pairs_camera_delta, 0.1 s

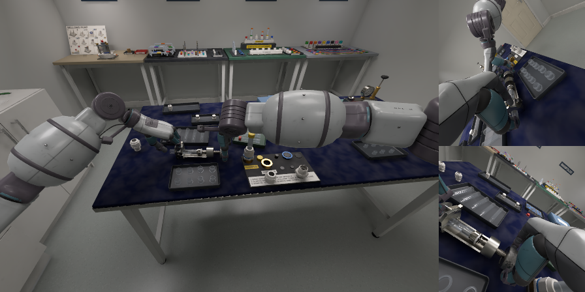R 23 18 713, 1 77 64, 0 -64 77, 33, tips 23 15 153, 23 82 154, 8 54 88. L -195 9 679, 12 55 83, -99 12 6, 17, tips 21 -32 153, 23 -84 155, 9 -55 93. Base. Head -1 40. Camera 505, 0 -76 -64

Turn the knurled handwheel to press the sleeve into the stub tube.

R: position x=+0 y=-4 z=+3 rotation rx=-18.0 ry=+0.0 rz=+0.0 grip=-15 thumb thumb_x=+1 thumb_y=+37 thumb_z=-7 index index_x=+5 index_y=-29 index_z=-10 middle middle_x=+0 middle_y=+0 middle_z=-4 | L: position x=-2 y=+15 z=+15 rotation rx=-1.0 ry=-1.4 rz=+1.8 grip=-2 thumb thumb_x=+0 thumb_y=+1 thumb_z=+0 index index_x=+2 index_y=+4 index_z=+0 middle middle_x=+0 middle_y=+0 middle_z=+0 | base forward=+0 left=+0 turn_left=+0.0 | head pan=-0.1 tilt=+0.1
